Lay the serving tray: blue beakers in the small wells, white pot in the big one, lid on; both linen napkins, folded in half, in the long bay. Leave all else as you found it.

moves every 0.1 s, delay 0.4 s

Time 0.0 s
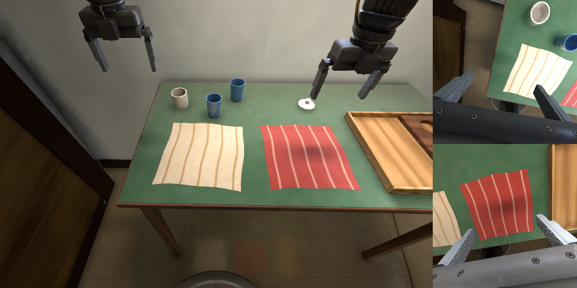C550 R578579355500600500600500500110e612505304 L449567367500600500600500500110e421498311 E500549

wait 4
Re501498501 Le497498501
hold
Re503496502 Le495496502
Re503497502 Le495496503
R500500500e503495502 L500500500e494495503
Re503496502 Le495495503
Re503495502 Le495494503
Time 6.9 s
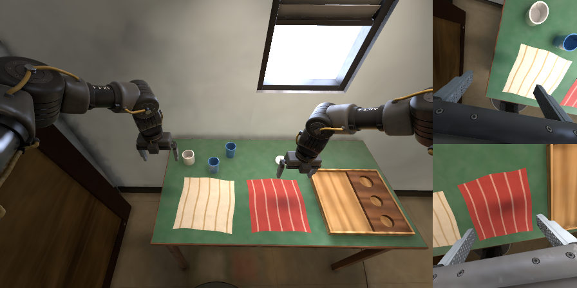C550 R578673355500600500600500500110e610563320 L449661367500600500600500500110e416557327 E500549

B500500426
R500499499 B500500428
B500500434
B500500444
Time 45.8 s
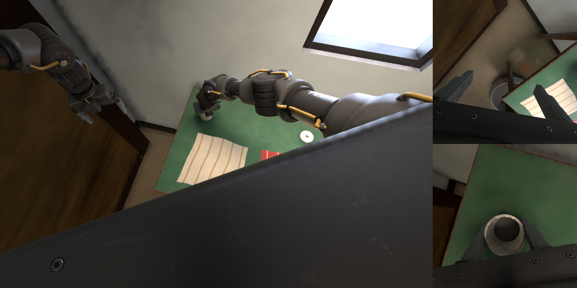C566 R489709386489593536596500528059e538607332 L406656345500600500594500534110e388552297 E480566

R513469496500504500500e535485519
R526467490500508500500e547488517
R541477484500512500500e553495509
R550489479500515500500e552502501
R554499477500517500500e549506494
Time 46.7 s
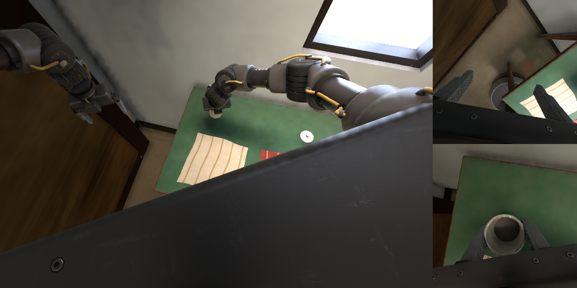C566 R504695380495593538599500512059e563602339 L406656345500600500594500534110e388552297 E480566

R554501478500514500500e541501485
R554500477500514500500e543504478
R554500477500513500500e544506472
R553500477500512499500e543505470
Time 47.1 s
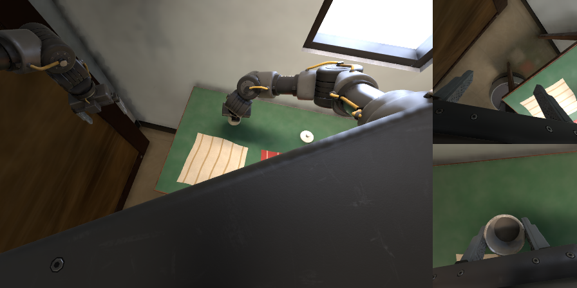C566 R526695370504593537599500488059e582604335 L406656345500600500594500534110e388552297 E480566

R553500478500512499500e542503468
R554500478500511500500
R554500479500510500500
R553500479500509500500
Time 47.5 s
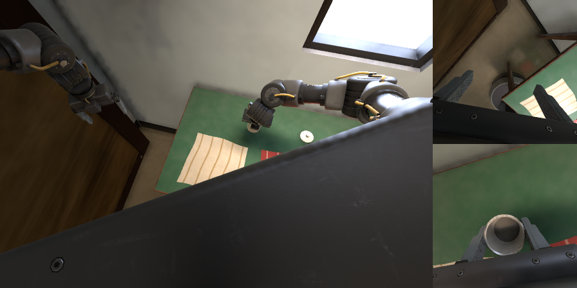C566 R548696361511593536595501469059e599606326 L406656345500600500594500534110e388552297 E480566

R554500478500508500500
R554500479500506500500
R554499479500505500500
R554499479500505500500
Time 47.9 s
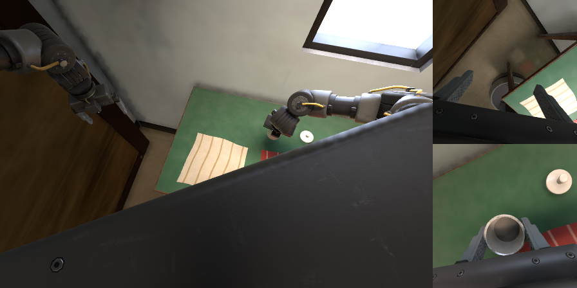C566 R570696352517593533589500455059e616604315 L406656345500600500594500534110e388552297 E480566

R554499478500504500500
R554500478500503500500
R553500478500502500500
R553499478
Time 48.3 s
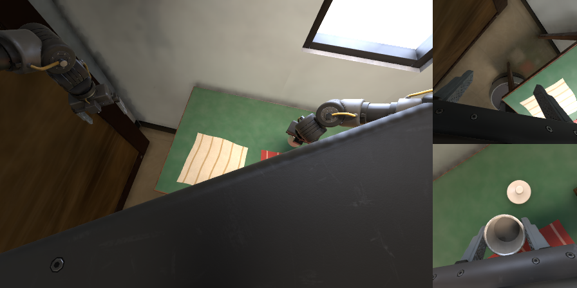C566 R592696343520593532584500446059e631594307 L406656345500600500594500534110e388552297 E480566

R552499476
R552499476500499500500
R552500475500498500500
R552499476500497500500
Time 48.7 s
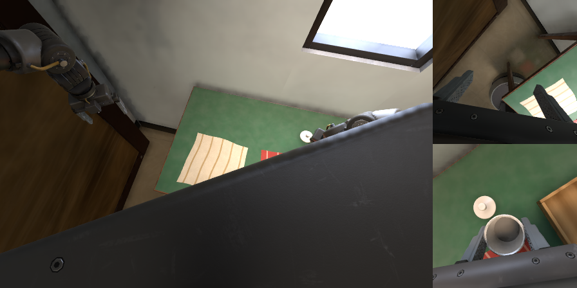C566 R614696335522593530581500442059e642582299 L406656345500600500594500534110e388552297 E480566

R552499476500497500500
R552499476500497500500
R553500476501496499500
R552500477501495499500
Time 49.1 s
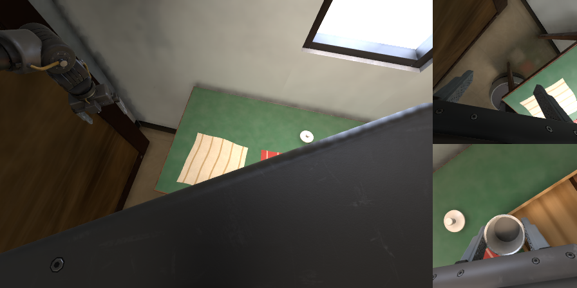C566 R635696325521593531582500443059e647572295 L406656345500600500594500534110e388552297 E480566

R552499477500495500500
R553499477500494500500
R551499478500494500500e500514490
R546500480500495499500e499518489
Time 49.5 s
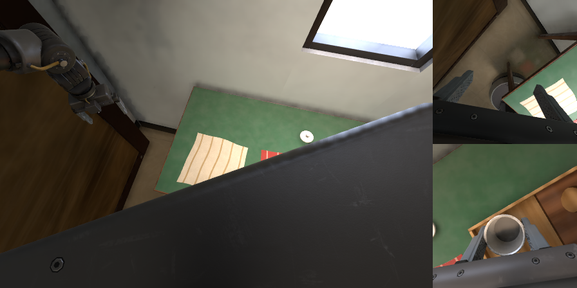C566 R657696315520593532585500447059e649568291 L406656345500600500594500534110e388552297 E480566

R540500484500496499500
R531502486500496499500
R521503490
R511502494500499500500
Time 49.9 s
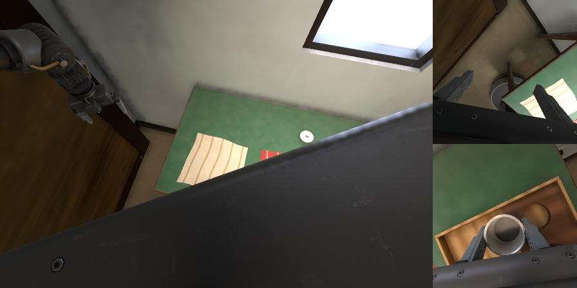C566 R678696306516593533589501454059e650571287 L406656345500600500594500534110e388552297 E480566

R504500498
hold
hold
R501507502
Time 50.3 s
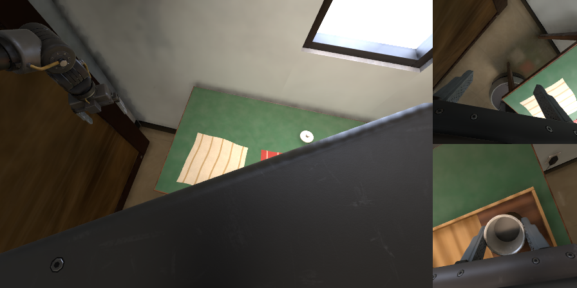C566 R691697300515593534591500459059e649579282 L406656345500600500594500534110e388552297 E480566

R502513503
R501516503
R501513502
R500511501
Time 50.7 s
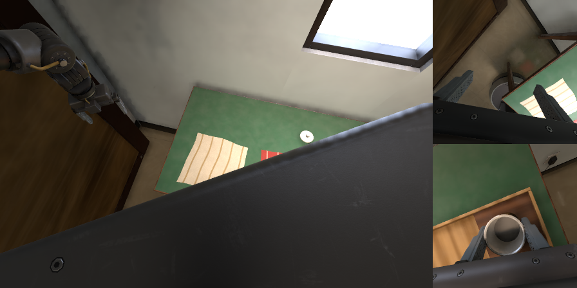C566 R693697300515593534591500460059e649580281 L406656345500600500594500534110e388552297 E480566

R500510500
R500510500
R500510499
R500506499
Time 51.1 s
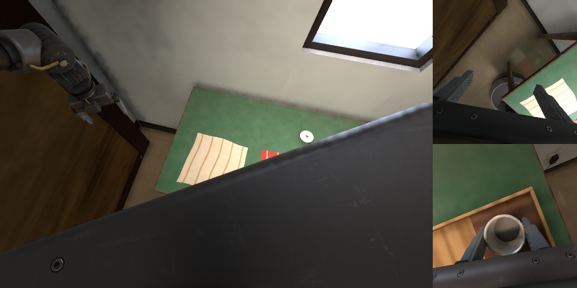C566 R693703301515593534591501460059e646587278 L406656345500600500594500534110e388552297 E480566

hold
hold
R500502500500500500517
hold
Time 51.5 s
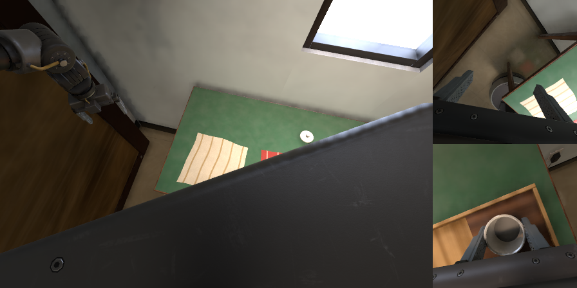C566 R693707301515593534591500460059e644593276 L406656345500600500594500534110e388552297 E480566

hold
hold
R499497499
R497485495
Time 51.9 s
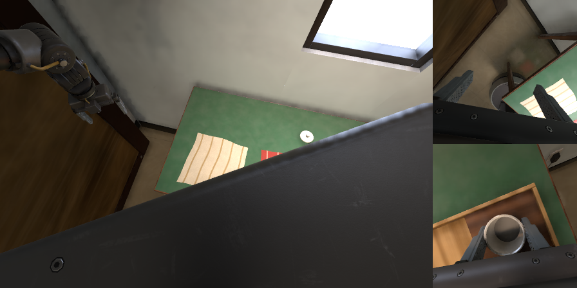C566 R694707301515593534591500460059e644593276 L406656345500600500594500534110e389552297 E480566

R496472490
R494461486
R490460487500499500487
R477471502498493501500
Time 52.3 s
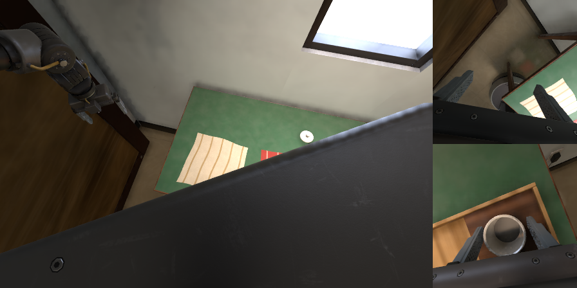C566 R693707301515593534591500460076e643593275 L406656345500600500594500534110e388552297 E480566

R463485519496486502475
R455495530494482503500
R454498533493481502487
R453500534493480502500
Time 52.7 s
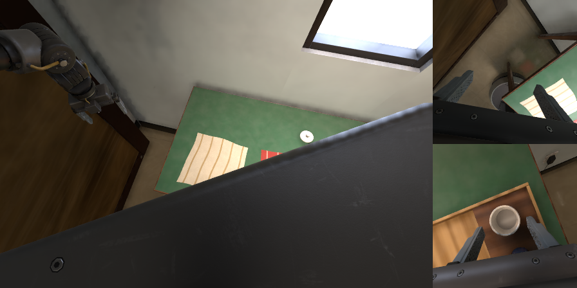C566 R691694296515593534592500460076e650575281 L406656345500600500594500534110e388552297 E480566

R453500533494480501500
R453500533494481501500
R453499533493481500500
R453499534493481500500
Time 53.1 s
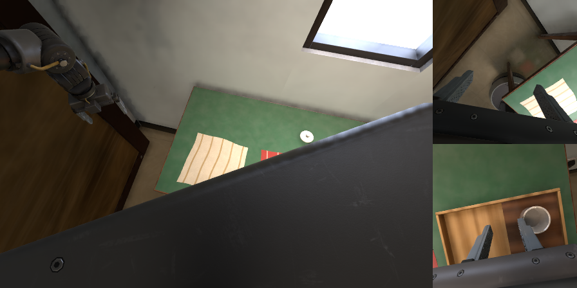C566 R675690306506595530598500481047e651564289 L406656345500600500594500534110e388552297 E480566

R454499534493481499500
R454500533494481499500
R453500533494481499500
R453500532494482498500e488522518
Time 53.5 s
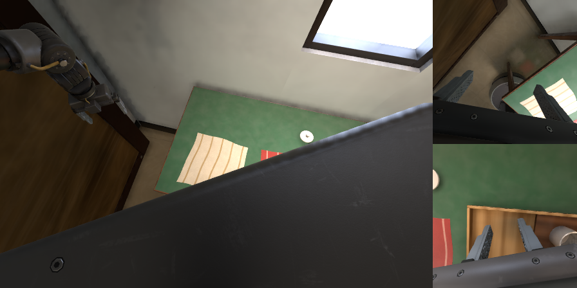C566 R655690320498597522600500508047e650560294 L406656345500600500594500534110e388552297 E480566

R453500533494482497500
R454500533494481497500
R455502532494481497500
R460508528495484497500
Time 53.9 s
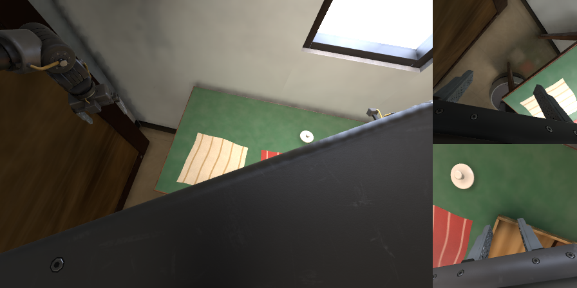C566 R637690333495599513594500535047e648564298 L406656345500600500594500534110e388552297 E480566

R467515522496487497500
R479521514498492498500
R491522506499496498500
R498514501
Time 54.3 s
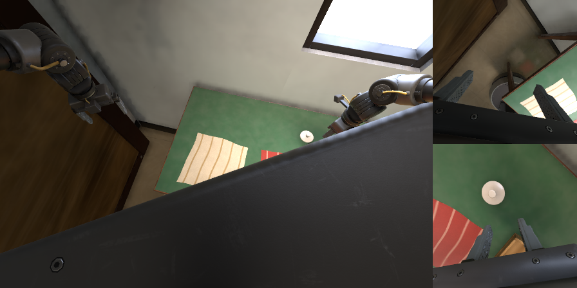C566 R618690347497600504581501558047e640575307 L406656345500600500594500534110e388552297 E480566

hold
R500500500
hold
hold
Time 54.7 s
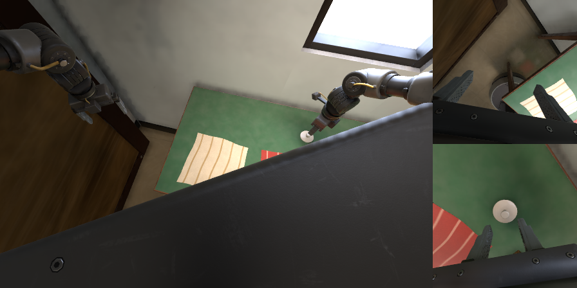C566 R609698353499600500573501568047e631586314 L406656345500600500594500534110e389552297 E480566

R500510501
R500520502
R500526501
R500525501
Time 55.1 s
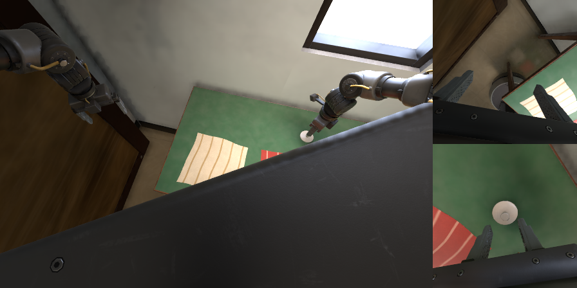C566 R608699353500600500573500569047e630587315 L406656345500600500594500534110e388552297 E480566

R500522500
R500517500
R500509500
R500503500
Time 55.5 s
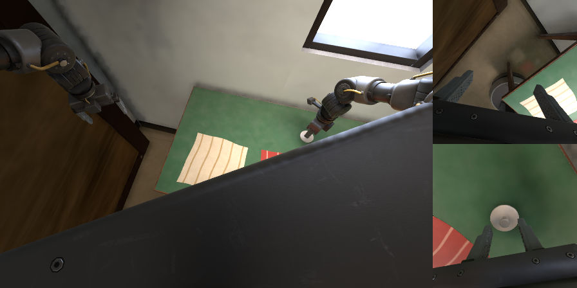C566 R608707354500600500573500569047e626591315 L406656345500600500594500534110e388552297 E480566

hold
R500500500500500500460
R500499500500500500460
R500499500500500500460
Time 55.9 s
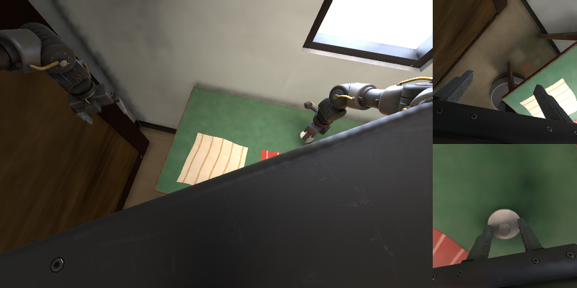C566 R608713354500600500573500569047e622597316 L406656345500600500594500534110e388552297 E480566

R500500500500500500472
hold
hold
R500498500
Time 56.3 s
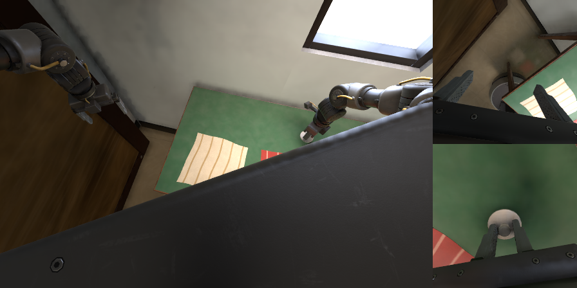C566 R608713354500600500573500569021e622597316 L406656345500600500594500534110e388552297 E480566

R500489500
R500478500
R500463500
R502453498500501500500
R512452492500504500500e527462492
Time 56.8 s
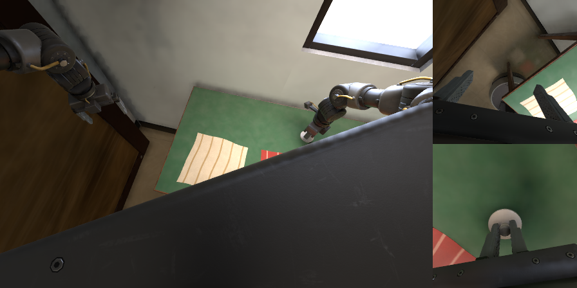C566 R608712354500600500573500569018e622596316 L406656345500600500594500534110e388552297 E480566

R523460484500506501500
R536475476499510501500
R544490471499512501500
R548498468500513500500
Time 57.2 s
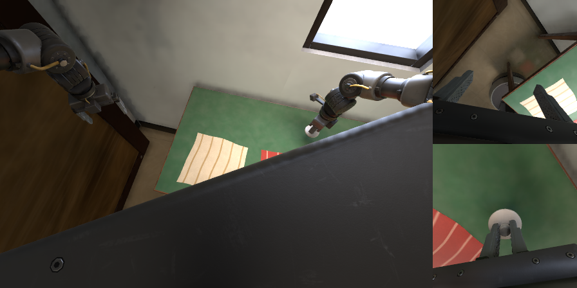C566 R609697354500600500573500568018e630587314 L406656345500600500594500534110e388552297 E480566

R548500468500513500500
R547500468500513500500
R547499469500513500500
R547499469500513500500
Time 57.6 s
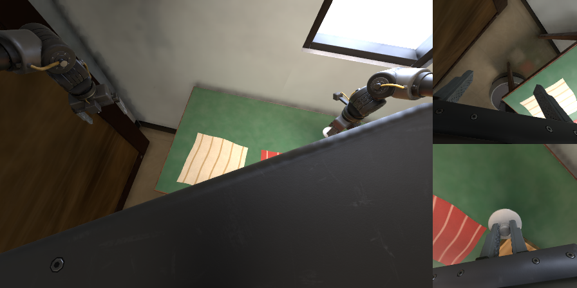C566 R624688344499600500582501557018e640574307 L406656345500600500594500534110e388552297 E480566

R548499469500514500500
R548500468500514500500
R547500469500513500500
R548499468500513499500
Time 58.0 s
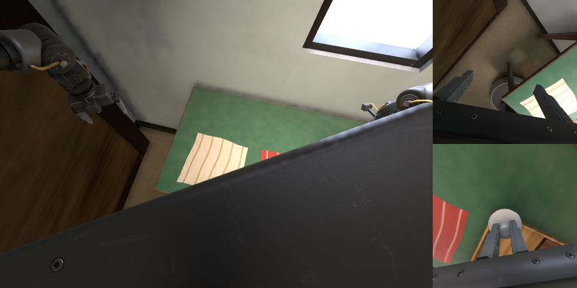C566 R641688332499600500591501543018e646566300 L406656345500600500594500534110e388552297 E480566

R547499468500513499500
R547499468501513500500
R546500469501513500500
R541500473500511500500
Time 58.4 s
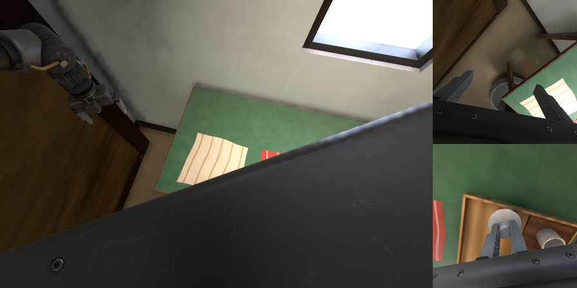C566 R662688318499600500598501522018e649561296 L406656345500600500594500534110e388552297 E480566

R535500476500510499500
R528499482500508499500
R520499486500506499500
R511499492
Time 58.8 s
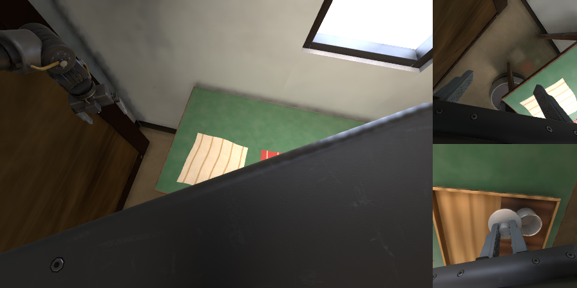C566 R681688305499600500600501504018e650563293 L406656345500600500594500534110e388552297 E480566

hold
hold
hold
R500508503
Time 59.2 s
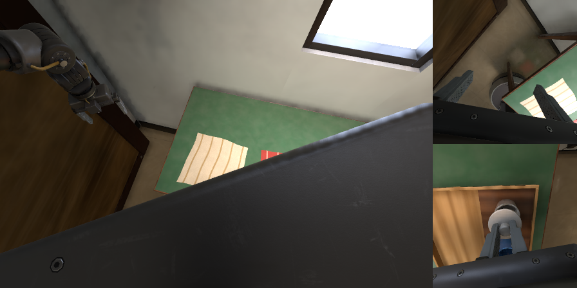C566 R692688298500600500600500493018e650568289 L406656345500600500594500534110e388552297 E480566

R500517504
R500520503
R501516501
R500513500
R499511500
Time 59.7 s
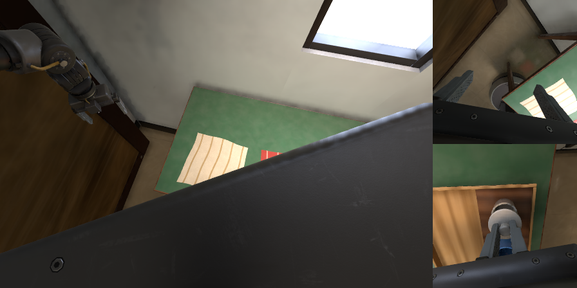C566 R693689299500600500600500493018e650570289 L406656345500600500594500534110e388552297 E480566

R499507500
hold
hold
hold
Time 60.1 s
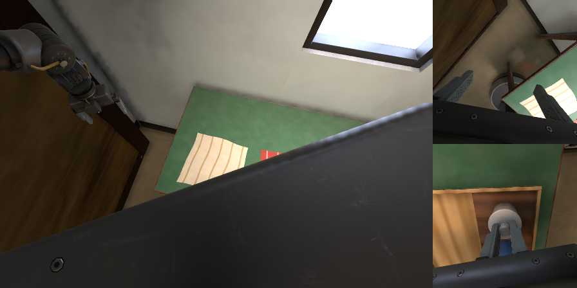C566 R692696299500600500600500493018e647579287 L406656345500600500594500534110e388552297 E480566

R500502500500500501516 L506502497502505501491e496503498
R500500500 L511504494504510503479e493507495
R499487500 L515506491507514504500e490507493
R496473501500498500512 L517506491508516504479e489510491
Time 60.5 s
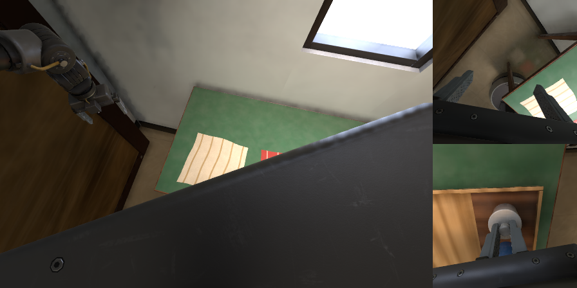C566 R693698299500600500600500494018e647581287 L406656345500600500594500534110e389552297 E480566

R483471505500492499500 L518508490509517503500
R466482507500486500500 L517509489509517503487
R457492510500482500500 L518509489509517503500
R456497511500480500503 L519508489509517502488
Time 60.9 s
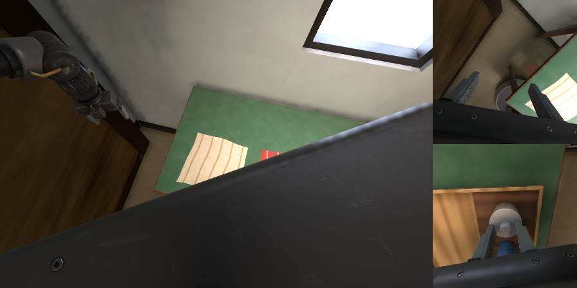C566 R692694299499600500600501494036e647579287 L410658342496600507598502519082e386554295 E480566

R456500511500480501500 L520508489509517501500
R455500511499480501500 L520508488509517501492
R455500512500480500500 L522509487510518501500
R456500513500480500500 L524511486510518500497e496511495
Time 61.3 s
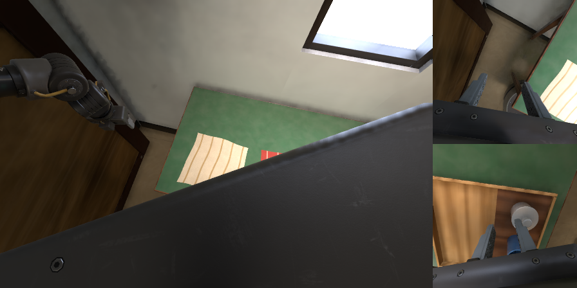C566 R679688303500600500599500514039e650563292 L419662338495598521600506496057e383557293 E480566

R458500514500479501500 L528513483510517500500e498515496
R460500516499480501500 L533514481509517500500e499525493
R462500517499480500500 L538515479509517500500e499533490
R462500519500480500500 L541517478509517499500e499541485
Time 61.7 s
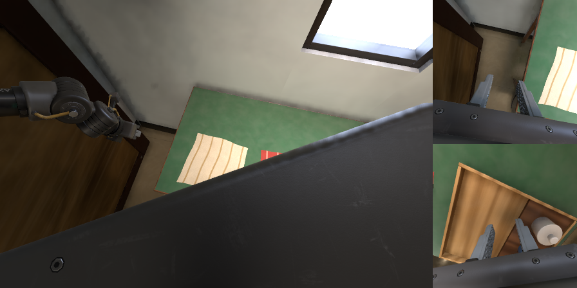C566 R663688307500600500592500538039e650558294 L426665334500595532596509475043e380561290 E480566

R462500518500480500500 L544519477507514498500e504542487
R462500518500480500500 L546519476504511496500e512537493
R462500520500480500500 L549519477500506495500
R461501521500480500500 L549520477497502495500
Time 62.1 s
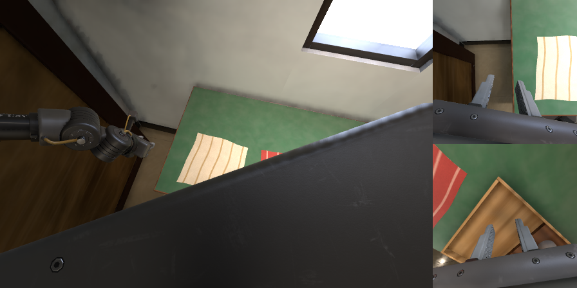C566 R646688313500600500578500563039e649558296 L439670327509590544588514454040e380570288 E480566

R460501523500480500500e491517513 L549520477494497496500
R457501524500480501500e488521516 L548520475492493498500e544530510
R455500527500480500500 L544519474490489500500e551531509
R456500526499480500500 L539517474489486501500e553532504
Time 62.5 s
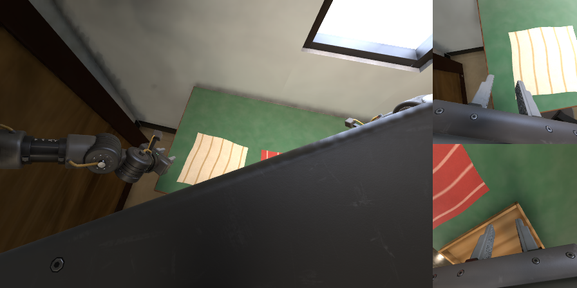C566 R629688322500600500553500585039e648563298 L460679316520586546580512441040e385585285 E480566

R455500527500480500500 L534515476490485502500e550531499
R455500526500480500500 L528512480491486502500e544526496
R453500524500480500500 L521510484493489501500e534519495
R451500522500480500500 L516507488494492501500
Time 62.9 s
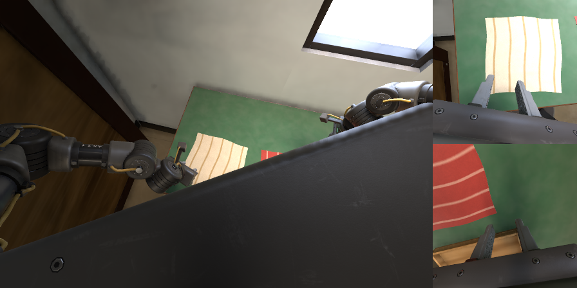C566 R611688332500600500527500596039e644571303 L479687306518591538586504450040e402598288 E480566

R449500517500480500500 L509504493
R448500512500480499500
R447500507500480499500
R445500504500480500500
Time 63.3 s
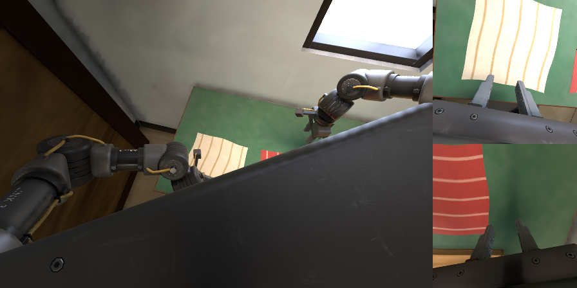C566 R593688343499600500499500600039e634581312 L489692298510595529594500465040e419609287 E480566

R444500503500480500500
R444500503500480500500
R446500502500480500500
R447500501500480500500e456509521
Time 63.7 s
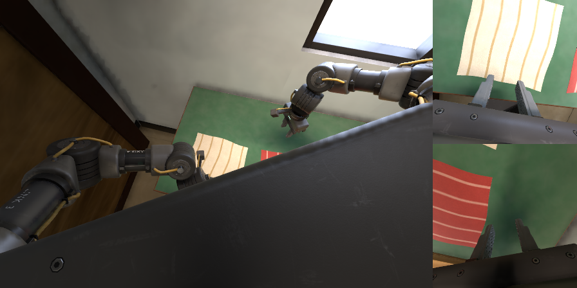C566 R572688347500600500470500595039e622590322 L491692297509596528595500467040e423611286 E480566

R451500499500480500500e456501522
R452499498500480500500e457499520
R455500497500480500500e458499517
R457500496500480500500e458497516
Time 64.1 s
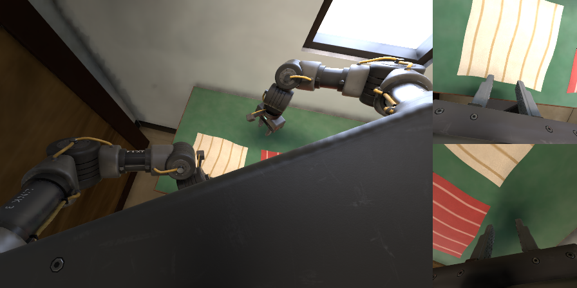C566 R549688348500600500444500583039e605597330 L491692297509596528595500467040e423611286 E480566

R458500496500480500500e459496513
R459500496500481500500
R462502496500482500500
R466504496500484500500
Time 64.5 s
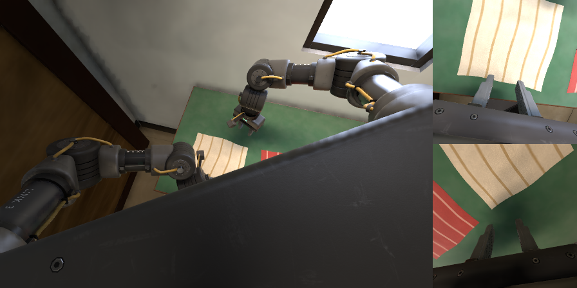C566 R530688347500600499423500564039e588597338 L491692297509596528595500467040e423610287 E480566

R476509497500488500500
R485513498500492500500
R493510499
hold
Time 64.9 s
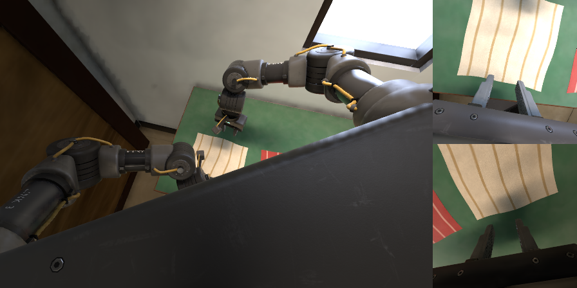C566 R516689346500600500410501544039e571597342 L491692297509596528595500467040e423611286 E480566

hold
hold
R501513501 L500514501497500501500
R501527502 L501528503493500502500
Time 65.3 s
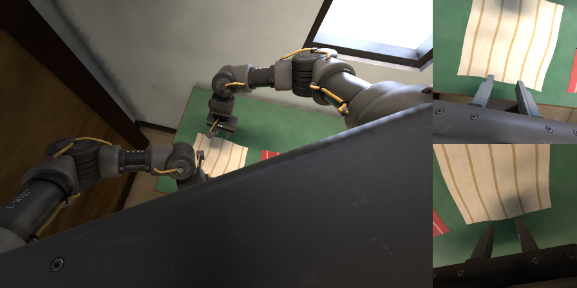C566 R508693345501600499405501532039e563599341 L491692297509596528595500467040e423611287 E480566

R502537502 L501538504491500503500
R501538502 L502539504492500502500e518507497
R501535501 L501535502494500502500
R500529500 L501528501
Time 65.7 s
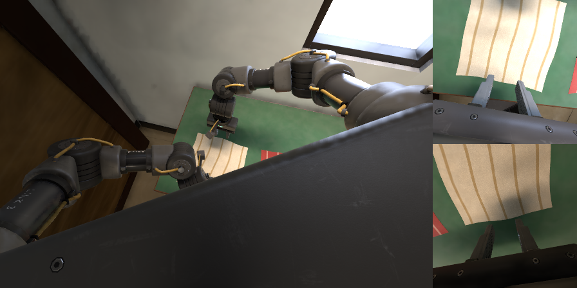C566 R508696346501600499405501532039e563599341 L491696297508596525595500467040e423611286 E480566

R500523500 L500522500
R500518499 L500517500
R500510500 L500510499
R500504500500501500488 L500504499500500499487
